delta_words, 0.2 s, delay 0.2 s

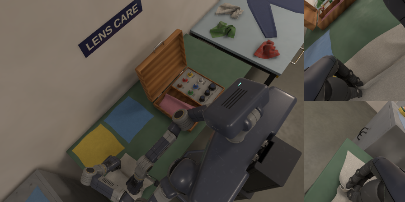R -208 1208 97, 0 100 0, -66 0 -75, 0, tips 15 39 124, 24 51 125, 5 51 125, -10 43 56, -22 41 51. L -337 1207 217, 0 100 0, -66 0 -75, 0, tips 14 -38 126, 25 -51 126, 6 -51 127, -10 -43 56, -22 -42 51. Base. Camera 1224, -9 87 48, 99 11 0

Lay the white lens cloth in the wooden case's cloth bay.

R up 4 open 1t501509497i499496498m500496498r500500499l501499501 L left 1 up 2t502480494i498507497m500509496r500500499l500500500 B500500500
